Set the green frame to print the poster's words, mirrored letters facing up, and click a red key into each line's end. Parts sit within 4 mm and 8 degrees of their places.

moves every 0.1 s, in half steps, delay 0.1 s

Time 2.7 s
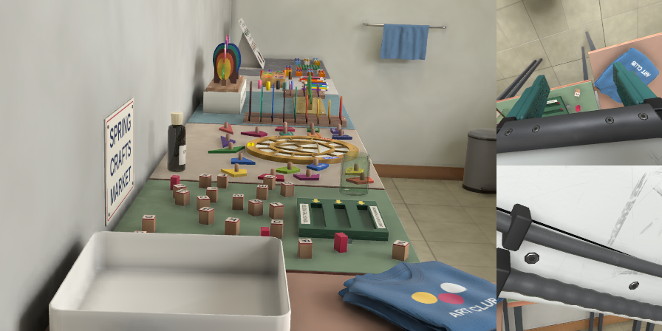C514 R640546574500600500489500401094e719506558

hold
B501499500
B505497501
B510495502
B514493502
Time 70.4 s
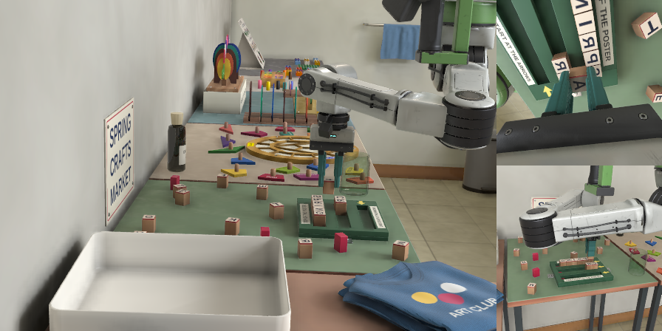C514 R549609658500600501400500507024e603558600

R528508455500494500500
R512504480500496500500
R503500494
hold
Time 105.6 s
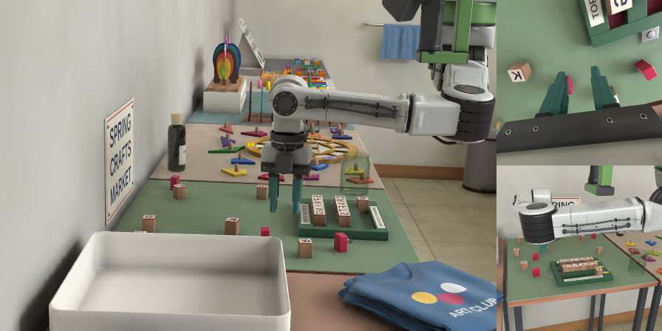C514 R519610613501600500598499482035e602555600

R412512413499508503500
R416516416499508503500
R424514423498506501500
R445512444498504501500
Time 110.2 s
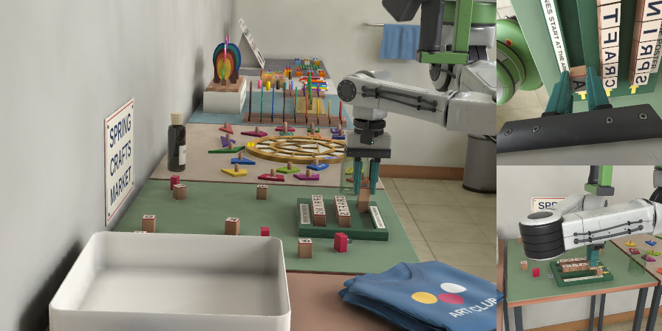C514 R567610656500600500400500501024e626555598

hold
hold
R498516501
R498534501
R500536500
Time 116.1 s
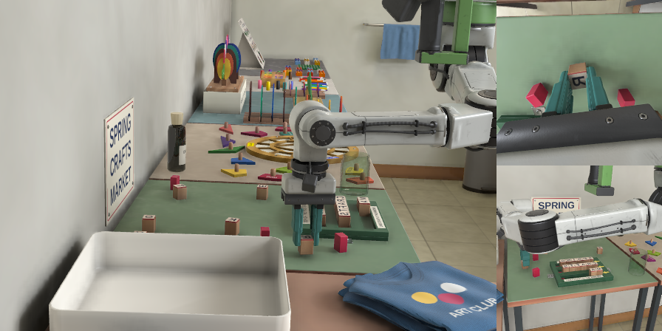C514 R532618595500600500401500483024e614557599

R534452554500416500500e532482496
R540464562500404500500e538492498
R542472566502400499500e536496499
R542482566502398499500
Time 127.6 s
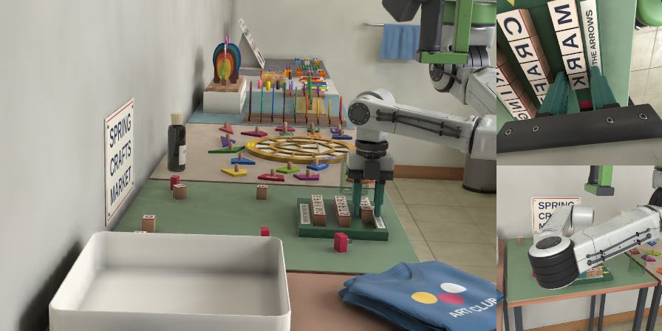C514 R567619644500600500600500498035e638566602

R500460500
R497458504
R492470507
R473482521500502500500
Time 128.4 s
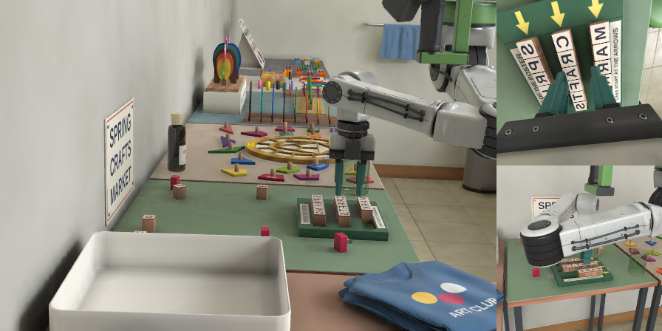C514 R555610654500600500600500495035e620562599

R411500575500506500500
R410500573500506500500e370496536
R410502573501506502500e379494545
R411506575501506502500e387498552
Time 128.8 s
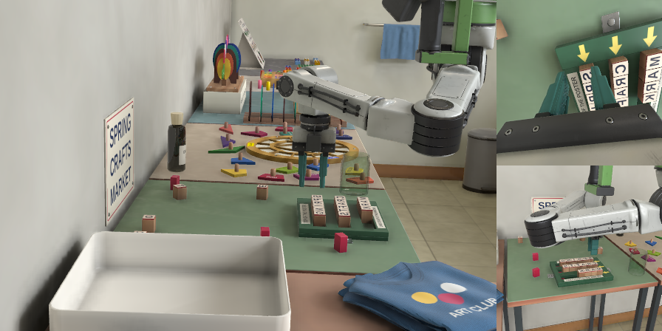C514 R536610669501600500600499491035e590563605

R411510575501506502500e394502560
R415514571e407500559
R423514564501504502500
R443512546499504503500
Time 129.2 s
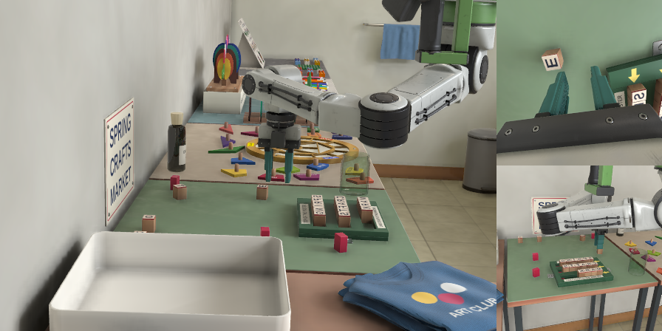C514 R518613685501600500599499488035e567562617

R463510529
R483504511
hold
R500498500500500500500
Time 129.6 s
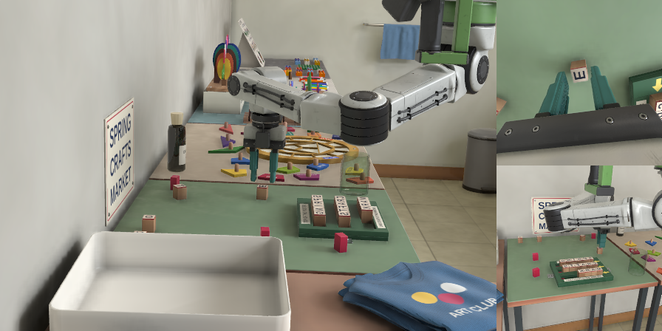C514 R511614690500600500599500486035e559563624

R500500500
hold
R501508497
R502522499
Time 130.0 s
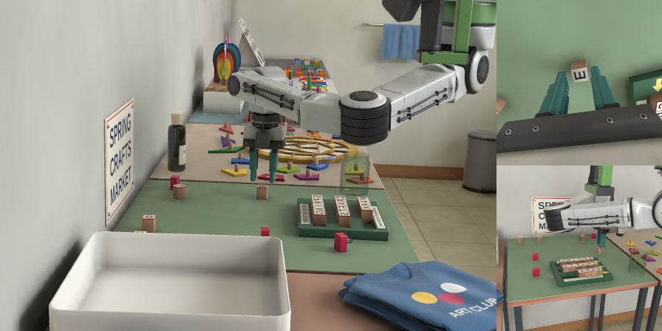C514 R511615690500600500599500486035e559563624

R500530500
R500528500
R500518500
R500508500
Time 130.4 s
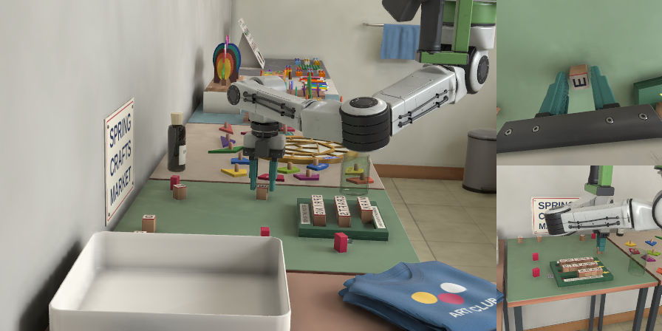C514 R511620690500600500599500486035e560566624

R500502500
hold
R500500500500500500465
hold
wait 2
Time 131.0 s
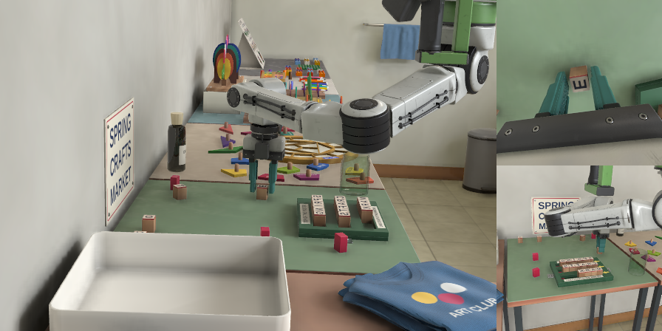C514 R511621690500600500599500486035e560567624

hold
hold
hold
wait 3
R510474493500514500500
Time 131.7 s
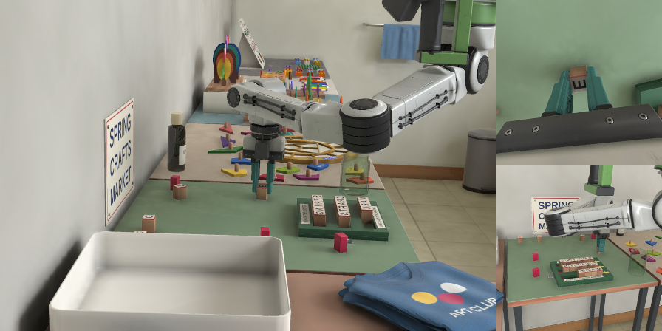C514 R511621690500600500599500486024e560567624

R522448481500532500500e513464477
R539442463500560500500e533456460
R554452448500584500500e552460449
R566462437502600499500e570468444
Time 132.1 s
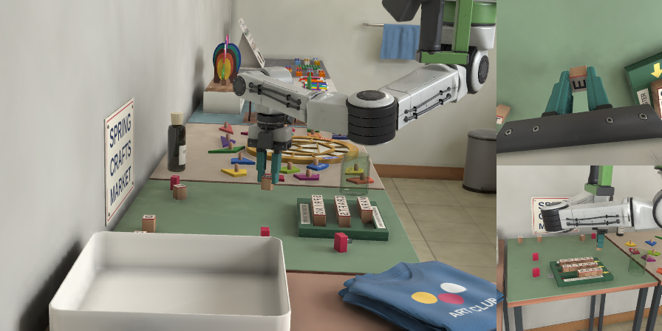C514 R515613686500600500593500463024e563561619

R570470433501608497500e582472442
R570482433499610498500e588484448
R570490435499608498500e590500456
R566496437499606498500e591502462
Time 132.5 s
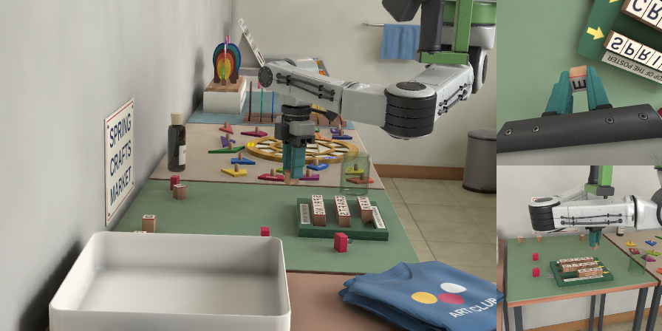C514 R529607672500600500542500409024e580555607

R564498438500604500500e597498466
R564500438500604500500e600488471
R566500437500602500500e604482478
R564502438499602498500e603468481
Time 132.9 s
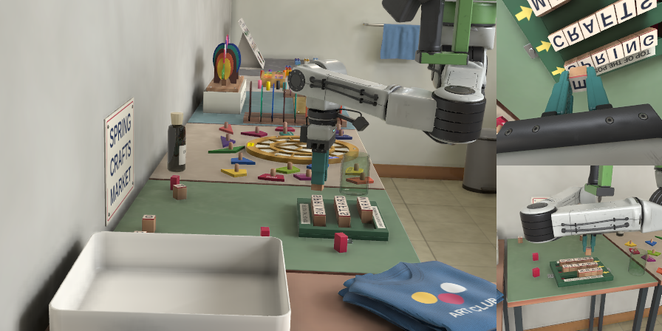C514 R543606659500600501467500406024e601555600

R564508441499600498500e601474489
R562510442500598500500e605482496
R562512442500598500500e606490502
R556512445500592500500e600494508
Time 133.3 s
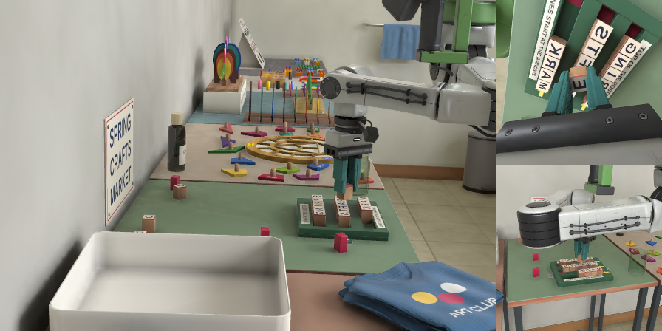C514 R557608646500600500413500451024e623550598

R542510459500568500500e571494509
R526506477500542500500
R512504489
R503500496500506500500
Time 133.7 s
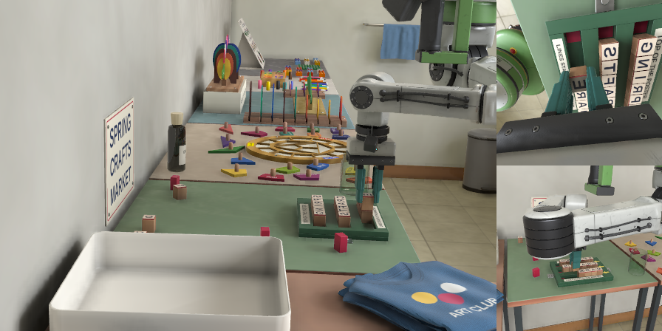C514 R566610638500600500400500500024e639549599

hold
hold
R500516500
R500532500
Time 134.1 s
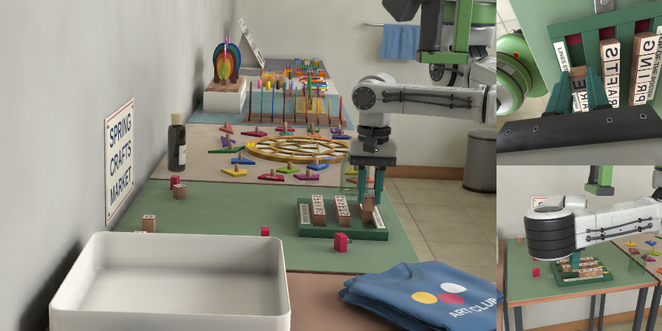C514 R566610637500600500400500503024e640549600

R501536502
R501528502
R501522502
R499516503
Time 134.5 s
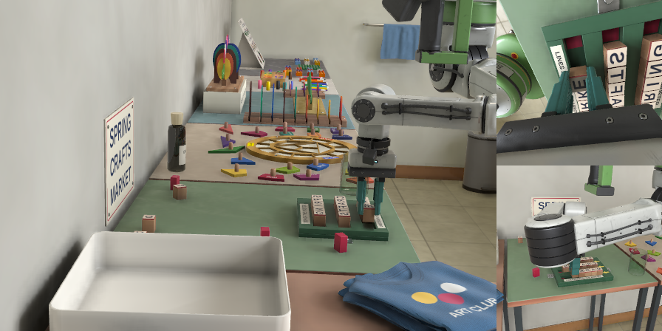C514 R567617637500600500400500503024e640553600

R499508503
R501502502
hold
R500500500
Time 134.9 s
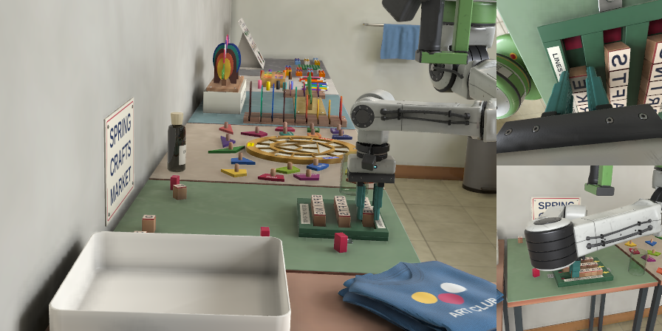C514 R566619638500600500400500503024e640555600

hold
R500500500500500500511
hold
hold
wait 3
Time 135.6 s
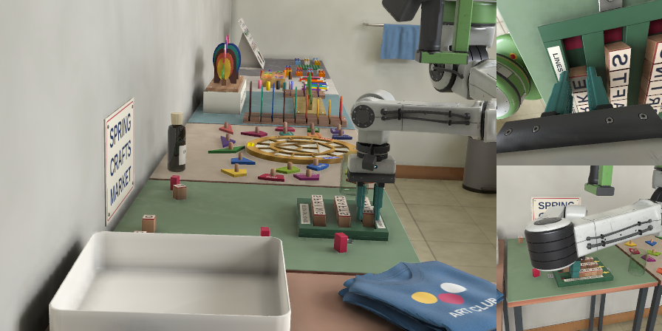C514 R567619638500600500400500503029e640555600

hold
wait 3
R500478500
R498460501
R496460502
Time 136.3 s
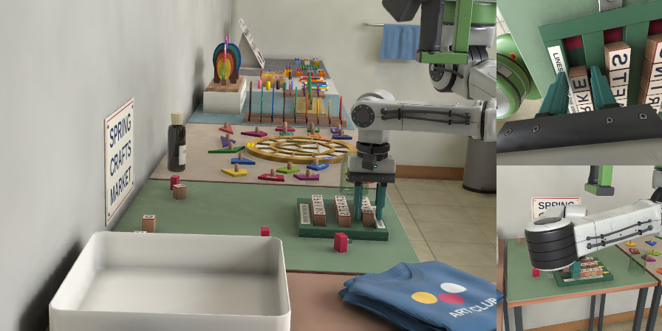C514 R566618638500600500400500503035e640554600

R489470506500498500500
R467480515500494500500
R442490527500490500500
R416496538500486500500e384498492
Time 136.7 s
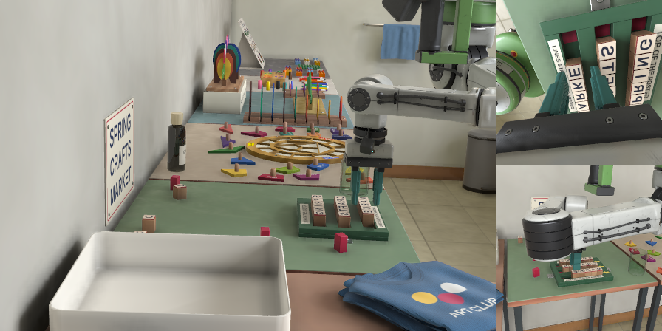C514 R563611639500600500400500501035e635551599

R399498545500484500500e368504499
R390500548498482501500e363522510
R389500551498482501500e367540524
R389500551500482500500e374530532
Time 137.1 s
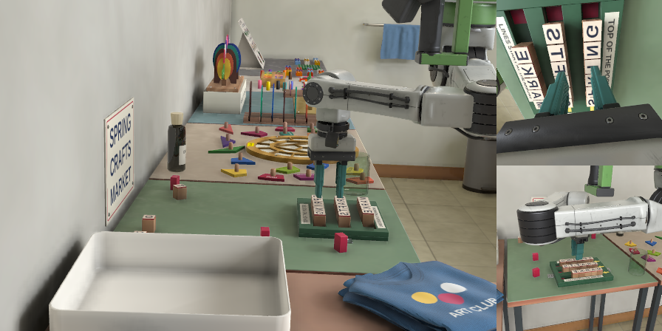C514 R543610648500600500401500489035e609553598

R389500551501482502500e381508537
R388500549499480503500
R388498549498480501500
R388500549500482500500
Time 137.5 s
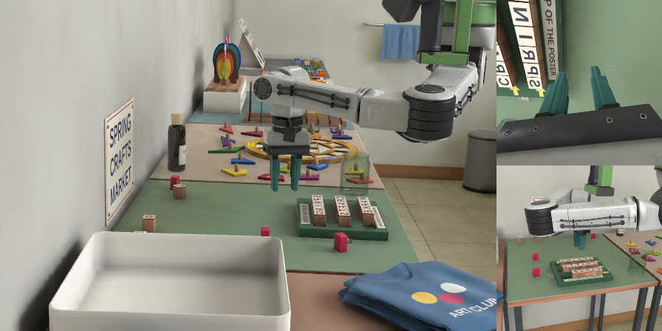C514 R519610659500600500403500476035e583556606

R388500549501482502500
R388500549499482503500e409490567
R388502549499482503500e411486575
R387504547499482503500e417488581
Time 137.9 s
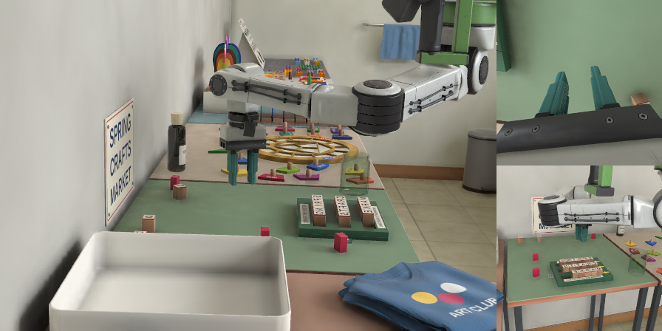C514 R496611669501600500407501463035e561556620

R389510546501482502500
R393512546499482503500
R404514541499484503500
R428510530499488503500
